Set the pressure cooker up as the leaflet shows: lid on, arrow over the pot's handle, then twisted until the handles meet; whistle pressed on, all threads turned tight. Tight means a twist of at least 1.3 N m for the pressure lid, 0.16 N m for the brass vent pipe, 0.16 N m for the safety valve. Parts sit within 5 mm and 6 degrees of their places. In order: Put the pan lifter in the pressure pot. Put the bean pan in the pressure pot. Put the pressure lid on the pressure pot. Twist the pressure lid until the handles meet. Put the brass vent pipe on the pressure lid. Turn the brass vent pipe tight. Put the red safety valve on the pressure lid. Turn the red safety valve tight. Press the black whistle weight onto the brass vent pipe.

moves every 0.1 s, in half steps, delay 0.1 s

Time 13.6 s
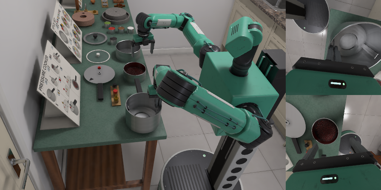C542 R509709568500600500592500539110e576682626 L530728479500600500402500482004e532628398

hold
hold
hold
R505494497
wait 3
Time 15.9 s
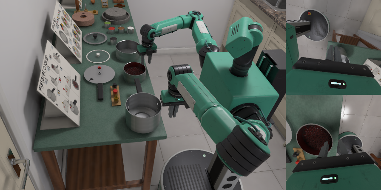C542 R515729573500600500592500539035e591679628 L540689422500600501402500482004e574628331

L523478386e586560421
L520480396e578560435
L515486423e559544455
L510490451
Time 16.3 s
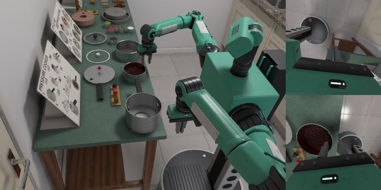C542 R516728573500600500592500539035e591679628 L544685399500600501402500482004e591640317

L504496476498500500500
hold
hold
hold
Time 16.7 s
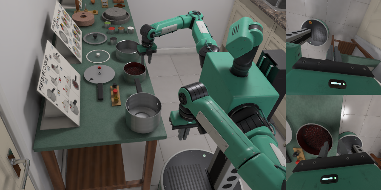C542 R515728573500600500592500539035e591678628 L545684394500600500402500482004e593642315

hold
hold
R498516500
R496534501
R498540501 L502498500
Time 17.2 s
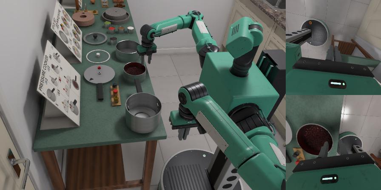C542 R515731573500600500592500539035e590679628 L545684394500600500402500482004e593642315

R500538500
R502532499500500500500
R504526499
hold
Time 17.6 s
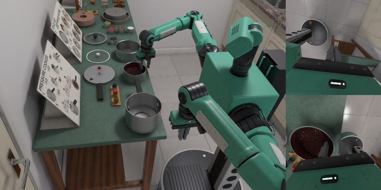C542 R514739573500600500592500539035e590679627 L545684395500600500402500482004e592642316

R502502500
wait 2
R502498499
R502498499500500500465
hold
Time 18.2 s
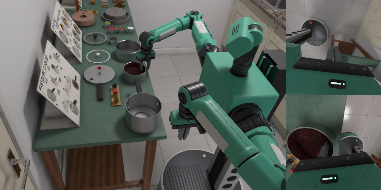C542 R514740574500600500592500539035e590679628 L545684395500600500402500482004e592642316

hold
hold
R502496499
R502482499
